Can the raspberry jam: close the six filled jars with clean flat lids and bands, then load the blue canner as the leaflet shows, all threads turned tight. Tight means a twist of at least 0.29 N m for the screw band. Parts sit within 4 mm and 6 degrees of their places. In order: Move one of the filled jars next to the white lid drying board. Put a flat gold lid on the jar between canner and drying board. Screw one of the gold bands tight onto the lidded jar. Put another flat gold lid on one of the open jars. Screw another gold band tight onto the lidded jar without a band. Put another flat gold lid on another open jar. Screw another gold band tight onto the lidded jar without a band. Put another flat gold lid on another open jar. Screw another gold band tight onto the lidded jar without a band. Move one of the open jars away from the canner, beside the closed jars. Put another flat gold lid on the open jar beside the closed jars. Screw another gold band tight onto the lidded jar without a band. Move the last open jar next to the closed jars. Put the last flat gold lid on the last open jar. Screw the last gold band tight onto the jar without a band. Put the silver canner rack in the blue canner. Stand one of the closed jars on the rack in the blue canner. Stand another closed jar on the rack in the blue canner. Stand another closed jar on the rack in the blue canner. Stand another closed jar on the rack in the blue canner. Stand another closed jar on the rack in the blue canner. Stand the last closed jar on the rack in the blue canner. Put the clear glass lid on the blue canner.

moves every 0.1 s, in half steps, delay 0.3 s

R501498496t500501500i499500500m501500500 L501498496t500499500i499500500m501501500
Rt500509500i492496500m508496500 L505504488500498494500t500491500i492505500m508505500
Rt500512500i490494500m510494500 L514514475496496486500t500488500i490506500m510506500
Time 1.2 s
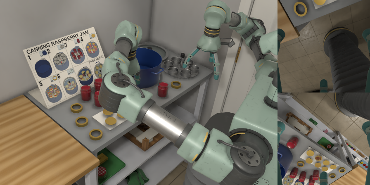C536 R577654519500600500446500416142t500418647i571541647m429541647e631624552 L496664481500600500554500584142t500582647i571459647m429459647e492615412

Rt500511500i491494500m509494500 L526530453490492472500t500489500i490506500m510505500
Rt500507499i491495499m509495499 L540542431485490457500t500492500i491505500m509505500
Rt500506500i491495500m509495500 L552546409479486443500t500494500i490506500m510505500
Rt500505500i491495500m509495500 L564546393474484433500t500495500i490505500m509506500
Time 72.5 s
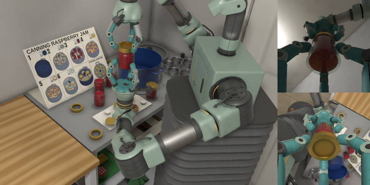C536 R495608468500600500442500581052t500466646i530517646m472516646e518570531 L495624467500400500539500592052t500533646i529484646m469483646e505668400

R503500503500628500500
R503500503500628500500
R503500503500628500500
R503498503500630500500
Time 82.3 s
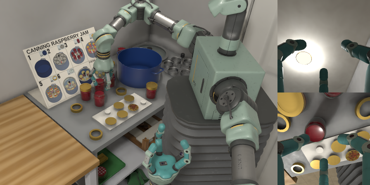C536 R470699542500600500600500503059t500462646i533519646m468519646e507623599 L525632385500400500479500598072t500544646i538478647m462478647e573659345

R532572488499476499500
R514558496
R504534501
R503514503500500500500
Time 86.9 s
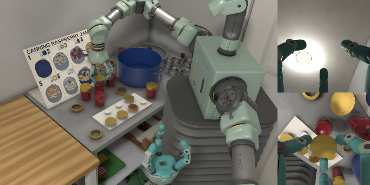C536 R462688542501600500546500589051t500467647i529516647m471517647e506613594 L524632385500400500479500598072t500544646i538478647m462478647e573659345

R501570501
R501566501
R501552501
R503538500
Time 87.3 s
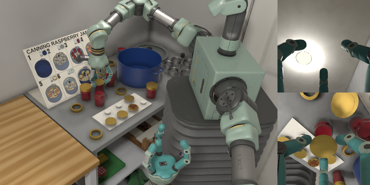C536 R462696542501600500546500589051t500467647i529516647m471517647e505616594 L524632385500400500479500598072t500544646i538478647m462478647e573659345

R503524500
R501516501
R503510503
R503506503
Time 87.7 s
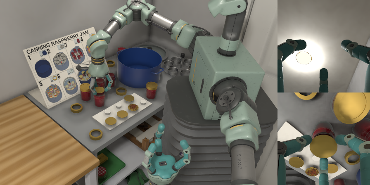C536 R461707542501600500546500589051t500467647i529516647m471517647e503623593 L524632385500400500479500598072t500544646i538478647m462478647e573659345

Rt500501500i499500500m500499500
R501498501t500499500i501500500m499500500
Rt500497500i502501500m498501500
Rt500496500i503502500m497502500
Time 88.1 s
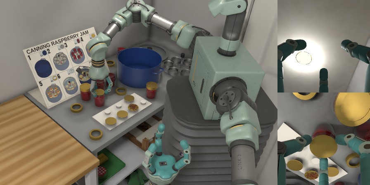C536 R462709542501600500546500589051t500467647i529516647m471517647e503624593 L524632385500400500479500598072t500544646i538478647m462478647e573659345

Rt500496500i504503500m496502500
Ri503502500
Rm499501500
hold
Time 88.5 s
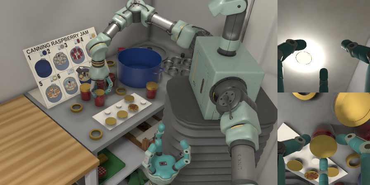C536 R462709542501600500546500589057t500463647i531518647m469518647e503624593 L524632385500400500479500598072t500544646i538478647m462478647e573659345

hold
R503484500t500497500i503502500m497502500
R503472497499498501500
R503464481499486501500
R505468459500472500500
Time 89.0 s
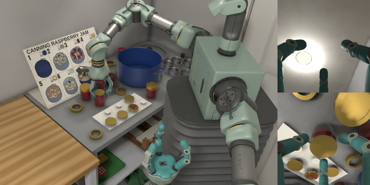C536 R461709542501600500546500589062t500461647i534520647m466519647e503624593 L524632385500400500479500598072t500544646i538478647m462478647e573659345

R506480425500446500500
R507494399500426500500
R507508388500410500500
R508516389500404500500
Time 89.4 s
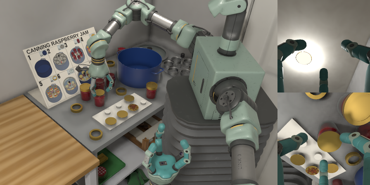C536 R462703535500600500531500595067t500459647i536521647m464521647e501620589 L524632385500400500479500598072t500544646i538478647m462478647e573659345

R510522396500402500500
R509526400499400501500
R508530402499400501500
R507534399497402500500
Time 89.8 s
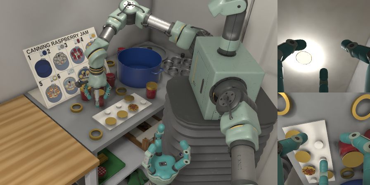C536 R463706515500600501473500596067t500459647i536521647m464521647e493621573 L524632385500400500479500598072t500544646i538478647m462478647e573659345

R507540399499410499500
R506544406500422500500
R506542430499444501500
R506534457499466501500
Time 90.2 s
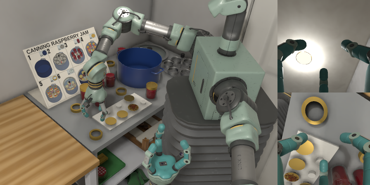C536 R464713496501600500423500563067t500459647i536521647m464521647e488625556 L524632385500400500479500598072t500544646i538478647m462478647e573659345

R503520484499484501500
hold
hold
hold
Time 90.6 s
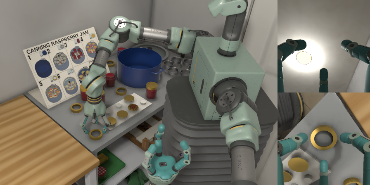C536 R464719486500600500409500541067t500459647i536521647m464521647e486629547 L524632384500400500479500598072t500544646i538478647m462478647e573659345

hold
R501512501
R503528503
R503532503
R502526504
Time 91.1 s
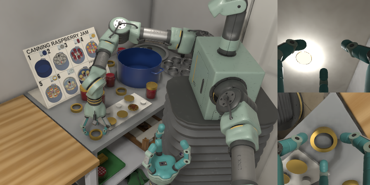C536 R464720486500600500408500540067t500459647i536521647m464521647e486630546 L524632385500400500479500598072t500544646i538478647m462478647e573659345

R501516501
R503510503t500501500i499499500m501499500
Rt500505499i494497499m506497499
R503500503t500504500i497498500m503498500
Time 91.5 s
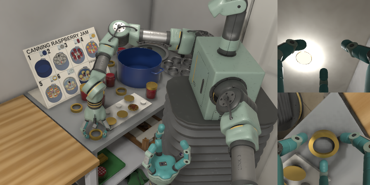C536 R464725486500600500408500540067t500459647i536521647m464521647e485633546 L524632385500400500479500598072t500544646i538478647m462478647e573659345

Rt500505500i496497500m504497500
Rt500505500i496498500m504498500
Rt500505500i496497500m504498500
Rt500501500i499499500m501500500
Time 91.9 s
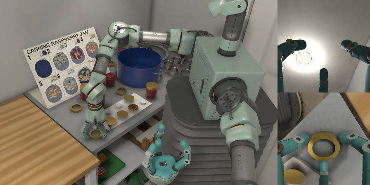C536 R464727486500600500408500540059t500463647i532519646m467519646e485635545 L524632385500400500479500598072t500544646i538478647m462478647e573659345

Rt500507498i490494497m509495497
R501496501t500514495i482490493m518490493
R501486501t500518493i477487490m523487490
R502470504t500517494i478487491m522487491
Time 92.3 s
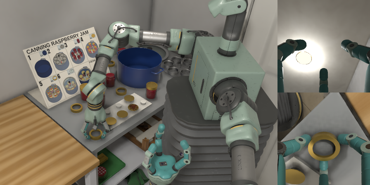C536 R464726486500600500408500540055t500465647i531518647m469518647e485635545 L524632385500400500479500598072t500544646i538478647m462478647e573659345

R501452520500496500500
R501438538500492500500
R499424569499486499500
R498418595499480499500
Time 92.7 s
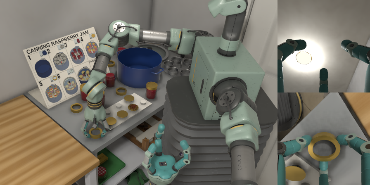C536 R464724487500600500408500540052t500467646i530517646m470517646e486633546 L524632385500400500479500598072t500544646i538478647m462478647e573659345

R497416613500474500500
R496420621500470500500
R497424623500468500500
R497430626501470499500
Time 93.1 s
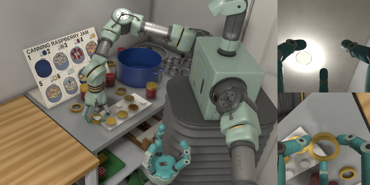C536 R463709502500600499404500529052t500467646i530517646m470517646e489621562 L524632385500400500479500598072t500544646i538478647m462478647e573659345

R497438626501472499500
R497446623501474499500
R497460605501480499500e544476564
R499474582500488500500
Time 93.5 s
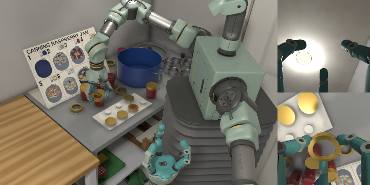C536 R463696524500600499400500510052t500467646i530517646m470517646e499612581 L524632385500400500479500598072t500544646i538478647m462478647e573659345

R499492552500494500500
R500502533501496501500
hold
hold
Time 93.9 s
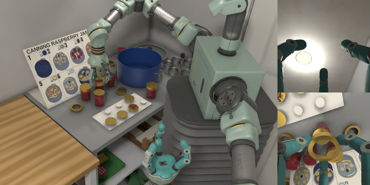C536 R462691540500600499400500500052t500467646i530517646m470517646e506609591 L524632385500400500479500598072t500544646i538478647m462478647e573659345

R501498501
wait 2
R501510501
R501526501
R501550501
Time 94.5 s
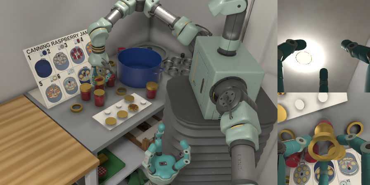C536 R462692542500600500400500499052t500467646i530517646m470517646e506610592 L524632385500400500479500598072t500544646i538478647m462478647e573659345

R501566501
R503564500
R501552501i478488491m522488491
R504534501
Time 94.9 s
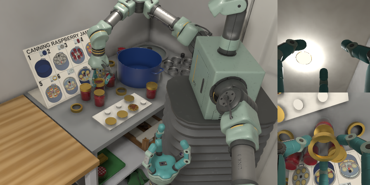C536 R462698542500600500400500499052t500467646i530517646m470517646e505614592 L524632385500400500479500598072t500544646i538478647m462478647e573659345

R503522503
R504514501
R501510501
hold
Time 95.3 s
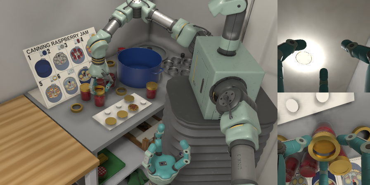C536 R462707542500600500400500499052t500467646i530518646m470517646e503619592 L524632385500400500479500598072t500544646i538478647m462478647e573659345

R501500501
hold
hold
R501500501499512499500
R501502501499534499500
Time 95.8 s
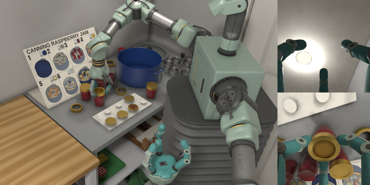C536 R462709542500600500400500499052t500467646i530518646m470517646e503620591 L524632385500400500479500598072t500544646i538478647m462478647e573659345

R501504501500562500500
R503504503500584500500
R503502503500598500500
R503504503500604500500
R503504503500606500500
